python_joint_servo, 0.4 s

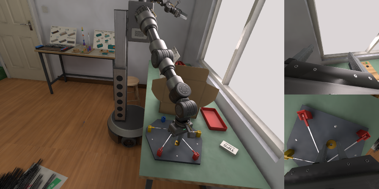R joints 38 60 -133 8 1 59 -6, 281 -838 816, 0 0 -100, -89 -46 0, 30. L joints -10 113 24 144 -35 -34 -54, 507 349 1338, 93 -17 -34, -25 -95 -21, 110. Torso joints 853. Base. Camera 66 -1347 1395, 3 85 -52, 100 1 7
right.servo_j([0.671, 1.041, -2.325, 0.144, 0.018, 1.022, -0.108])
right.gripper.move(0.030)
left.servo_j([-0.177, 1.975, 0.426, 2.511, -0.617, -0.588, -0.944])
left.gripper.move(0.110)
torso.move(0.853)
base.move(0.000, 0.000, 0.000)

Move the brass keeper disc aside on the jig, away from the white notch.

right.servo_j([0.956, 1.158, -2.568, 0.502, 0.000, 0.837, -0.131])
right.gripper.move(0.000)
left.servo_j([-0.172, 1.973, 0.425, 2.513, -0.620, -0.587, -0.943])
